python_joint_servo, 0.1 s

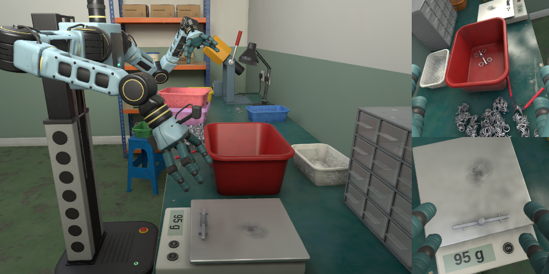R joints 86 111 -101 99 -94 41 -85, 400 -622 201, 55 -15 -83, -25 -97 0, 84, tips 19 -50 131, 19 50 131, -19 50 131, -19 -50 131. L joints 39 37 -9 120 -87 88 -133, 446 101 424, 22 -83 -52, -94 -4 -35, 112, tips 19 66 131, 19 -66 131, -19 -66 131, -19 66 131. Torso joints 692. Camera 384 -1240 487, 6 95 -32, 100 -6 0
right.servo_j([1.496, 1.940, -1.756, 1.736, -1.639, 0.715, -1.490])
right.gripper.move(0.084)
right.move_thumb(0.019, -0.050, 0.131)
right.move_index(0.019, 0.050, 0.131)
right.move_middle(-0.019, 0.050, 0.131)
right.move_ring(-0.019, -0.050, 0.131)
left.servo_j([0.684, 0.642, -0.159, 2.099, -1.520, 1.536, -2.329])
left.gripper.move(0.112)
left.move_thumb(0.019, 0.066, 0.131)
left.move_index(0.019, -0.066, 0.131)
left.move_middle(-0.019, -0.066, 0.131)
left.move_ring(-0.019, 0.066, 0.131)
torso.move(0.692)

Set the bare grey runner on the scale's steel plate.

right.servo_j([1.502, 1.962, -1.728, 1.752, -1.625, 0.752, -1.504])
right.gripper.move(0.085)
right.move_thumb(0.019, -0.051, 0.131)
right.move_index(0.019, 0.051, 0.131)
right.move_ring(-0.019, -0.051, 0.131)
left.servo_j([0.685, 0.642, -0.160, 2.098, -1.521, 1.535, -2.329])
